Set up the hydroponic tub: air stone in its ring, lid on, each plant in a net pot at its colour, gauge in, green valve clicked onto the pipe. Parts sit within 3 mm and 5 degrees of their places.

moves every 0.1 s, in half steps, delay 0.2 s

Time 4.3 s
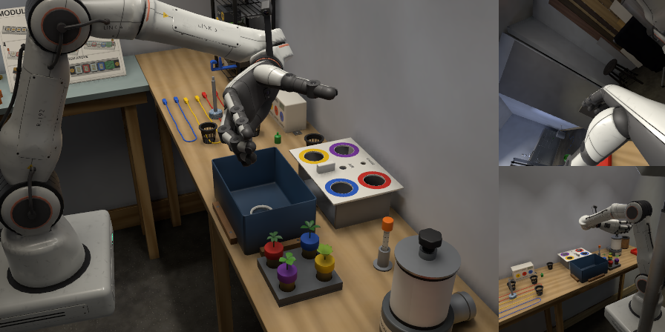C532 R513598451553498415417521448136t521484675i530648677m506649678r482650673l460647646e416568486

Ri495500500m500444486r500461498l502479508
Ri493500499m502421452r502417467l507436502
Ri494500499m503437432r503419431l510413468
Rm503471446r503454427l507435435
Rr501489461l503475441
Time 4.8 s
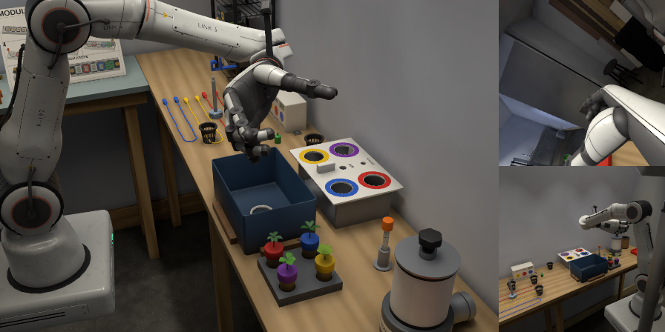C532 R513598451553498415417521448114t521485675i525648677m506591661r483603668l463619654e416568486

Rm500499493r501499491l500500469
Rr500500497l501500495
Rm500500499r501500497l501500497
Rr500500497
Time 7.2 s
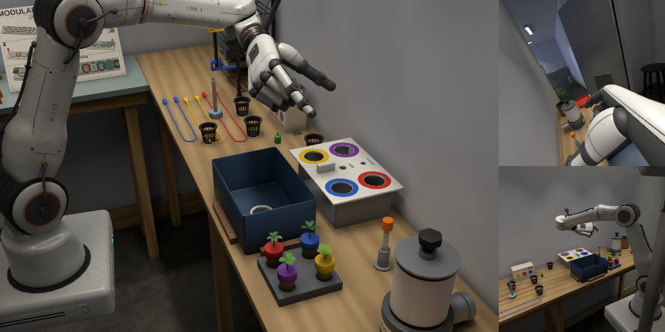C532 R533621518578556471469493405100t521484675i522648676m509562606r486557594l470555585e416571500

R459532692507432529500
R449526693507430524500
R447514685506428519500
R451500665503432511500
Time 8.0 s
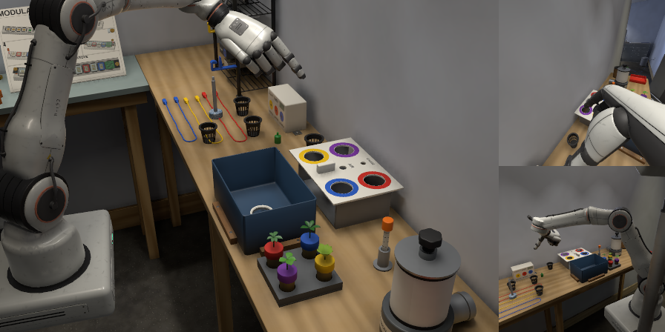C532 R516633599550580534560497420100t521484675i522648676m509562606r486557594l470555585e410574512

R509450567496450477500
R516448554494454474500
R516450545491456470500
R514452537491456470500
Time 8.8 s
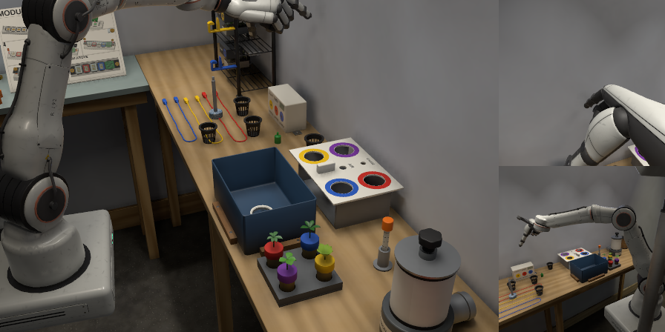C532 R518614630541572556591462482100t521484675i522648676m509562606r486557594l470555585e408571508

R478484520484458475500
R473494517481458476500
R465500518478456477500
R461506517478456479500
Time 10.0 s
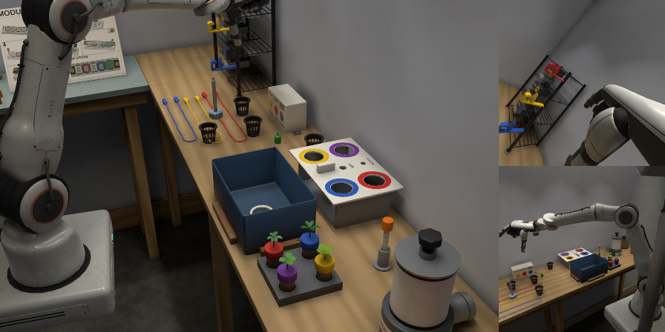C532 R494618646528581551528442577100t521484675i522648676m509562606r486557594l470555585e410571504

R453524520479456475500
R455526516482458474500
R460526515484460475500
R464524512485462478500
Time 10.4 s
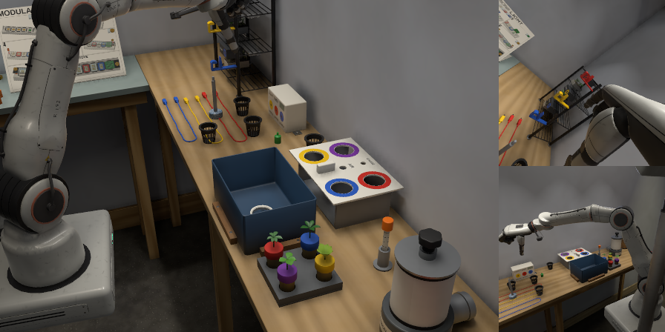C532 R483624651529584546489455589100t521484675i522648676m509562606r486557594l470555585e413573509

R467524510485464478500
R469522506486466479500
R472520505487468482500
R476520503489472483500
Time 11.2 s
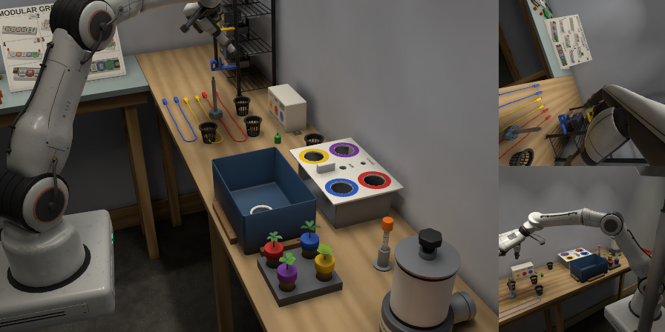C532 R470635656535583545434488574100t521484675i522648676m509562606r486557594l470555585e417580519

R489510499493486492500
R490506497495488493500
R493504496497490496500
R495502497499494497500
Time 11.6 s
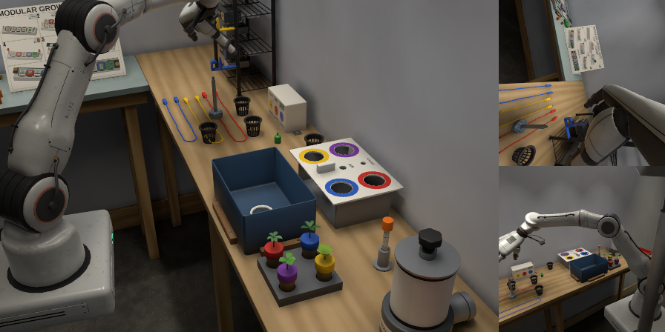C532 R468638656536582544425497566100t521484675i522648676m509562606r486557594l470555585e418582522

hold
R497498496498500499500
hold
hold
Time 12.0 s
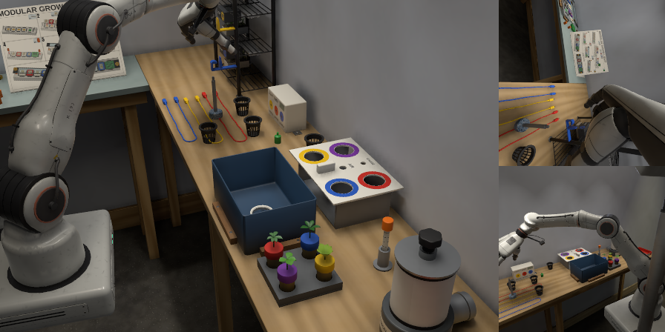C532 R467639656536582545422500563100t521484675i522648676m509562606r486557594l470555585e418583522

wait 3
R497494496
hold
R497496496
hold
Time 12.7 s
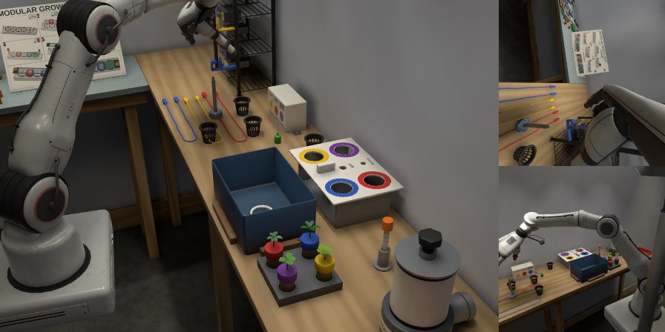C532 R467638656536582544422500563100t521484675i522648676m509562606r486557594l470555585e418583522

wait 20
R498514495t500504501i500489502
R498532492t500509501i500483502
R499546490t500511501i500482501
R499548490t500513500i500487500
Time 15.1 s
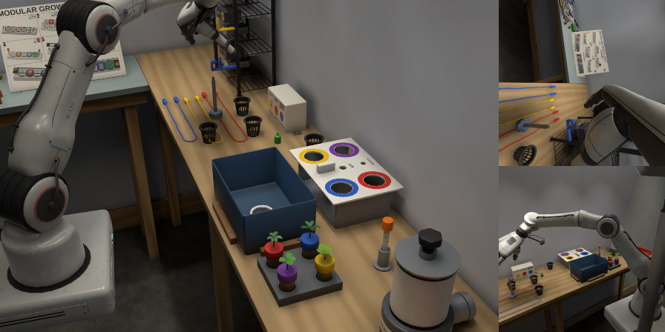C532 R467640656536582544422500563097t521485675i522646677m509562606r486557594l470555585e418583522

R497550489t500512500i500487500
R496548491502500501500t500512500i500486500
R498548492t500513500i500487500
R499546493t500512500i500488500
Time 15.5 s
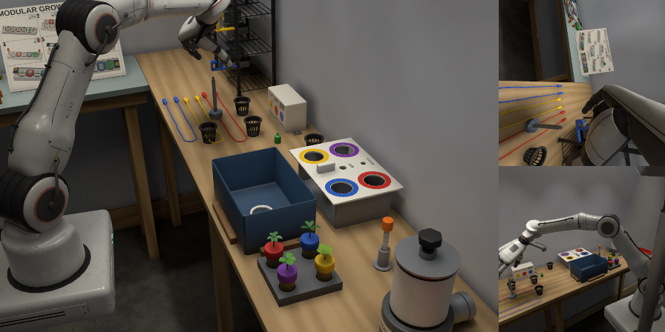C532 R467651654536582544422500563071t522501676i522624678m509562606r486557594l470555585e418582521

R497542496t500511500i500488500
R497538496t500511500i500489500
R497534496t500511500i500490500
R499528497t500510500i500496500
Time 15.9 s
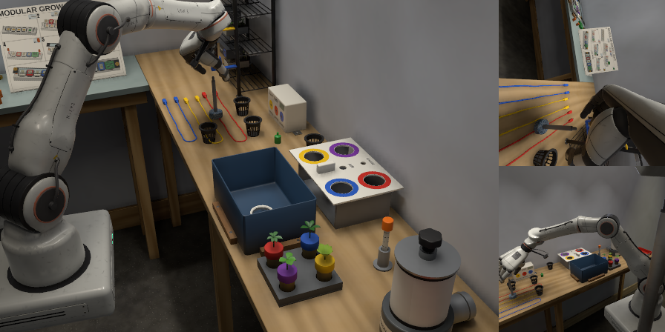C532 R467661653536582545422499563048t522516677i522608678m509562606r486557594l470555585e418583522

R499516497t500510500i500497500
Rt500503500i500496500r500500499l500500499
Rt501518496i502479495m500500497r500501496l500501497
Rt500503500i499499500m500499500r500500499l500501500
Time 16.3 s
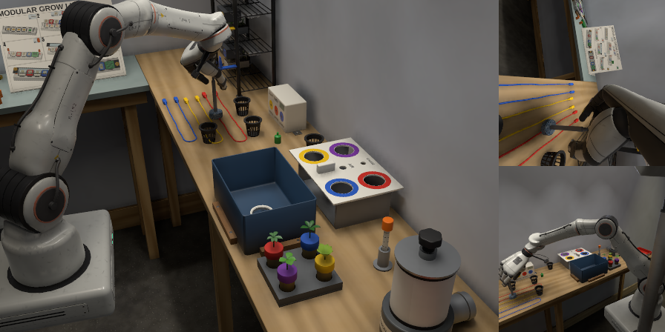C532 R467668653536582545422499563031t522529677i522600678m509562606r486557594l470555585e419584523

Rt500509499i500494499m500500499l501500500
Rt499495502i498511503m500500502r500500502l500499502
hold
Ri499507501
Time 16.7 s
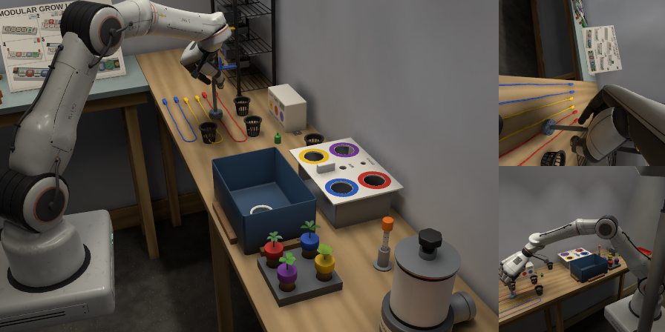C532 R467668653536582545422499563018t522537676i522592677m509561605r486557593l470556584e419584523

Rt500503500i500497500
Rt500506500i500494500
Rt500506500
Rt500505500i500494500
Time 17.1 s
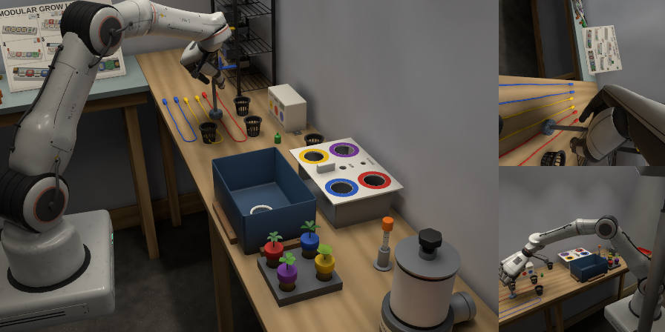C532 R467668653536582545422499563022t521536677i522597678m509562606r486557594l469555585e419584523

Rt500504500i500494500
Rt500504500i500494500
Rt500504500i501493500
Rt500504500i501493500
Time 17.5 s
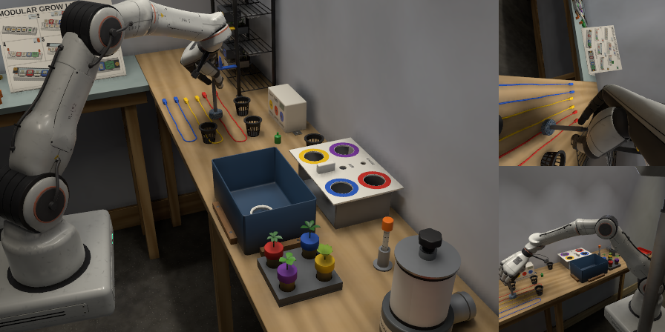C532 R467668653536582545422499563011t521543677i522589679m509562606r486557594l469555585e419584523

Rt500504500i501493500
Rt500504500i501493500
Rt500504500i501493500
Rt500503499i501495498
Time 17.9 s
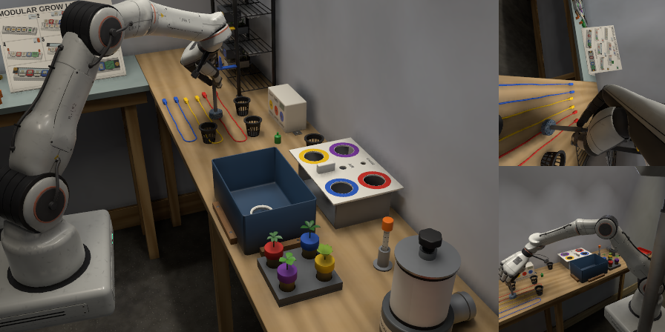C532 R467668653536582545422499563002t522548677i523581679m509562606r486557594l469555585e419584523

Rt501511496i502488495m500500496r500500497l501501497
Rt502520493i503481492m500499495r500500496l501501496
R498494499t502522493i503480492r500500496
R498480499i503479492m500500495r500500496l501501496
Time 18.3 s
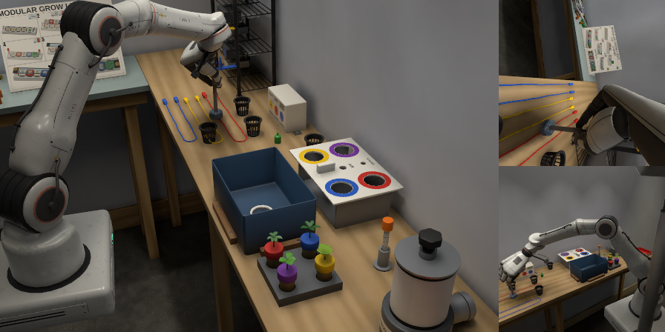C532 R467668653536582545422499563000t521548677i524577678m509562605r486557593l470555584e419584523

R498462495t503521493m500500495r500500496
R503448479501502498500r500500496l501501497
R508442461501504498500m500500496r499501496l500501497
R511438442500508500500m500500496r499501496l500501497
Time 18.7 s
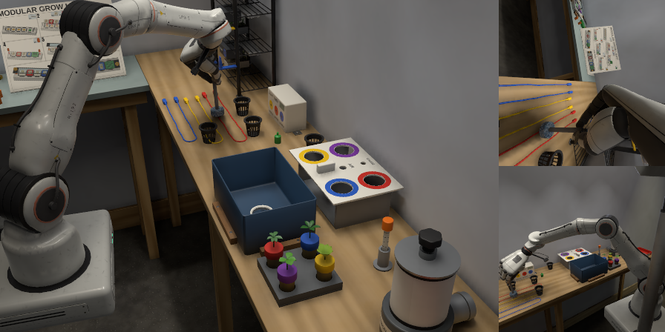C532 R467664653536582545422499563000t520550676i523577678m509561598r486557588l470557579e419583522

R517436427499510502500
R519432419499510502500m500501496r500501496l500501497
R518432417498510499500
R518432417498512499500
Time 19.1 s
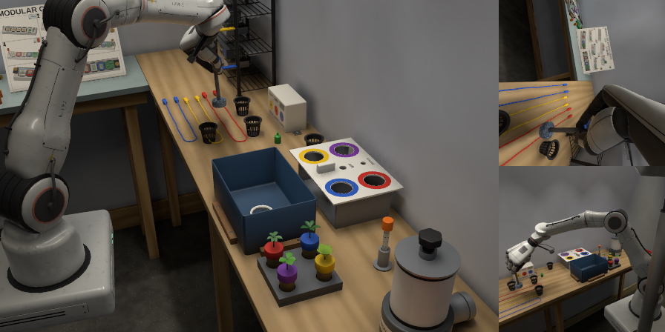C532 R470649640538581543426499567000t521550676i523577678m509561593r486558583l470558575e413573509

R518434417497512501500t504521493m500502498r500502498l500501499
R520440413497512501500
R523448408497512501500
R523462403497512501500
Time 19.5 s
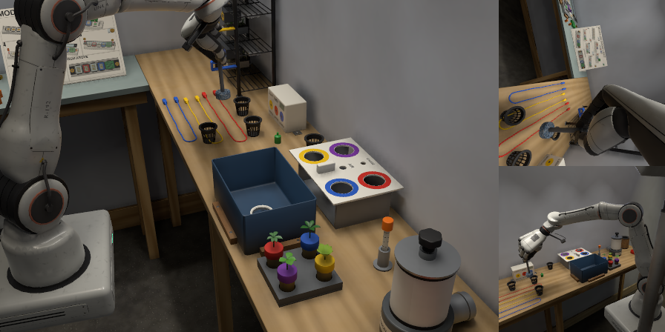C532 R474637624542581541431499573000t521550676i523577678m509563590r486559580l469559573e408568498

R523474399498514499500
R523486396498516499500
R524494394497516501500
R525500395497516501500
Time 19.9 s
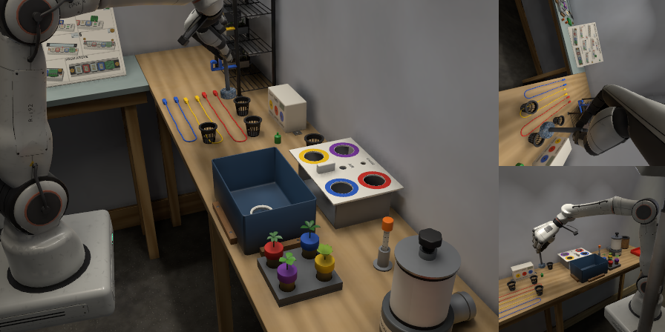C532 R480628603545581537438499579000t521550676i523577678m509564589r486560579l469560573e400564485

R527500396496516500500
R525500395496514500500
R525500395497514501500
R526502394497516501500
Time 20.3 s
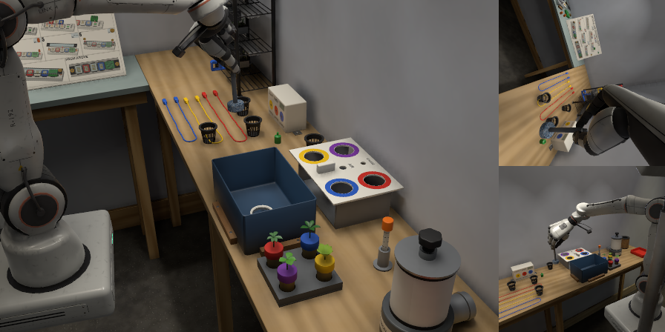C532 R485628580549581531448499585000t521550676i523577678m509564589r486560579l469560573e391562476

R525504395497516501500
R525506395496516500500
R525508395496516500500
R525508395497514501500
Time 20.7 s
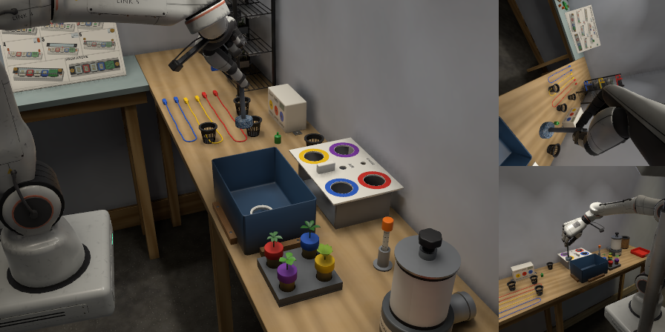C532 R491628557552582526457498590000t521550676i523577678m509564589r486560579l469560573e382562471

R527510396497514501500
R526510403497514501500
R523510412496514500500t505521493i504480492r499501500
R518512430496512500500
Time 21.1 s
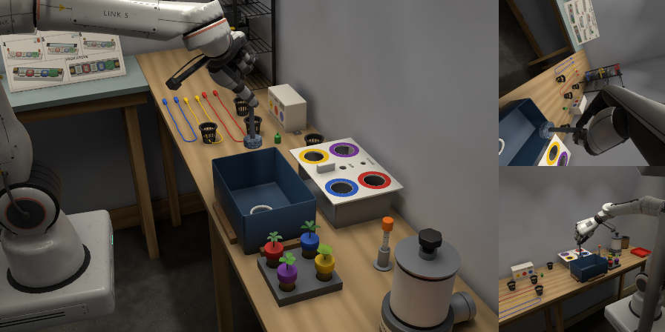C532 R498630532554582519468499595000t521550676i523577678m509564589r486560579l469560573e377563472

R511518451497508501500
R505526473
R503530490498502499500
R501520498
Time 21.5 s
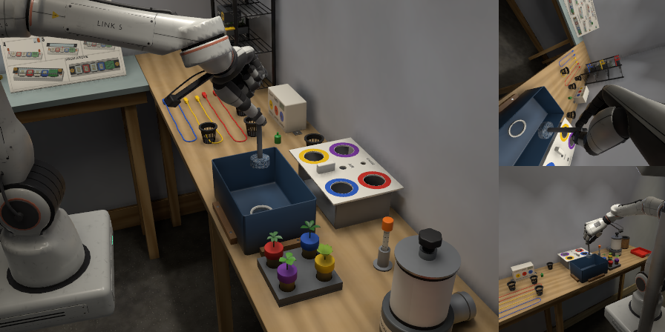C532 R501633519555582515474499597000t522550676i525577679m509564589r485561580l469560573e376563473

hold
hold
hold
hold
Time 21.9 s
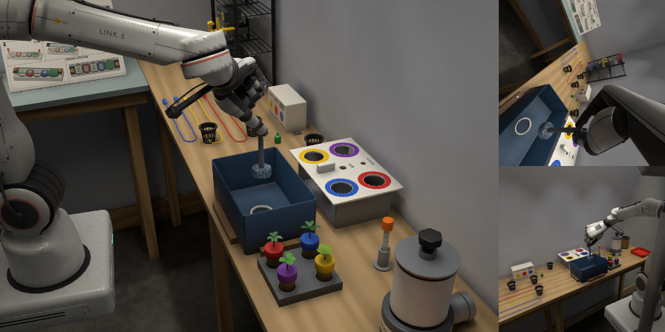C532 R501637518556582515475500597000t522550676i525577679m509564589r485561580l469560573e377563473

hold
R501500498
hold
R500500500
Rt506521493
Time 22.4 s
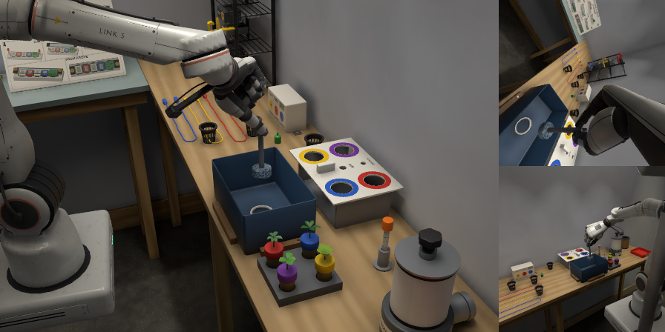C532 R501637518556582514475500597000t522550676i525577679m509564589r485561580l469560573e377563473

hold
hold
hold
hold
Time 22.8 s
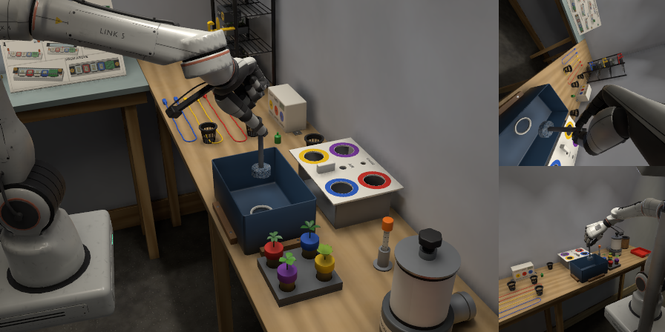C532 R501637518556582514475500597000t523550676i525577679m509564589r485561580l469560573e377563473

hold
R499516497
R497536496503500499500
R497554496
R497560496504500500500
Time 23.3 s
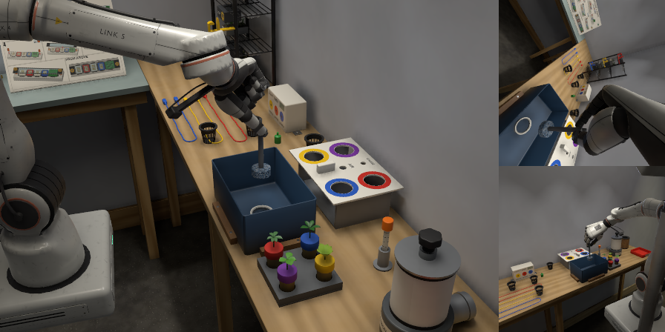C532 R501640518556582515475500597000t523550676i525577679m509564589r485561580l469560573e378563473

R497562496505500498500
R497560496505500498500
R496554498
R496548498
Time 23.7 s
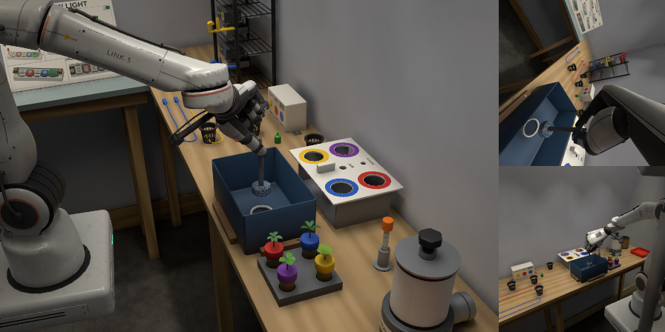C532 R501652518556581517475497597000t523550676i525577679m509564589r485561580l469560573e381562474

R498540499
R498532499
R498524499
R498516499
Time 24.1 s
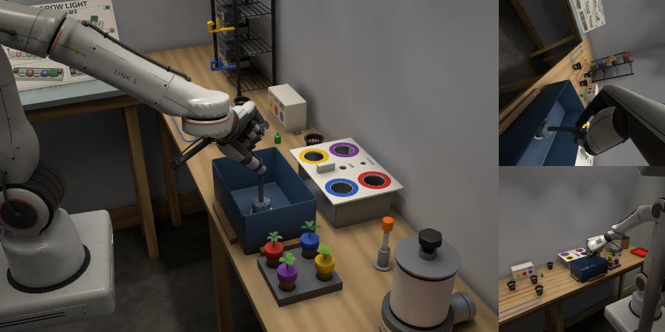C532 R501663518556581518475495597000t523550676i525577679m509564589r485561580l469560573e386562474

R499510497
hold
R498498499
hold
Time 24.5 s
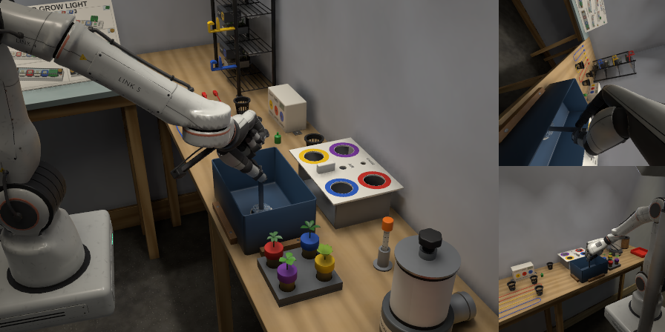C532 R501667518556581518475495597000t523550676i525577679m509564589r485561580l469560573e389562474

hold
hold
Rt502511497i500490496
Rt499500500i500499500
Rt500499500i500501500
